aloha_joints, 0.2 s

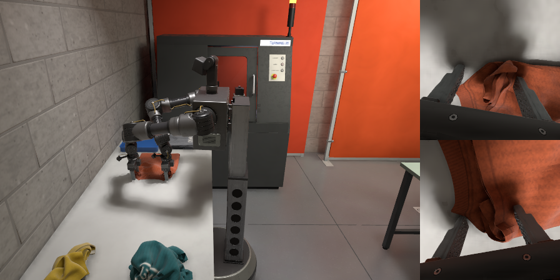R joints 83 -12 -125 106 -67 -12 25, 330 -27 19, 0 -14 -99, 4 -99 14, 69. L joints 79 -3 -114 66 -57 1 -17, 541 -13 19, 1 -14 -99, 4 -99 14, 74. Torso joints 798. Base. Camera -82 1531 934, 8 -92 -39, -100 -9 1
[1.384, -0.046, -1.983, 1.151, -0.991, 0.021, -0.294, 0.67, 1.452, -0.207, -2.181, 1.847, -1.165, -0.203, 0.441, 0.62, 0.798, 0.000, 0.000, 0.000]

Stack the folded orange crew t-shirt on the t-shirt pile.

[1.379, -0.045, -1.983, 1.148, -0.985, 0.022, -0.297, 0.67, 1.453, -0.205, -2.181, 1.849, -1.164, -0.203, 0.440, 0.62, 0.798, 0.000, 0.000, 0.001]
